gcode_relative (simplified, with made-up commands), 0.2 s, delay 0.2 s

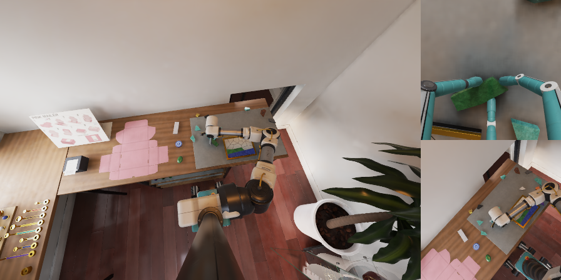R 507 -105 875, 0 0 -100, 94 -33 0, 33, tips 0 -23 199, 19 11 199, -20 13 199. Base. Camera 37 -17 1970, 40 -6 -92, -17 -99 0

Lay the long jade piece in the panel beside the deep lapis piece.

G91 G1 X-3.9 Y-9.2 Z18.9 A0.1 B0.1 C2.0 S17.4
M100 (thumb) 0.0 1.2 -0.4
M100 (index) -1.7 -0.2 -0.4
M100 (middle) 1.5 -1.2 -1.3
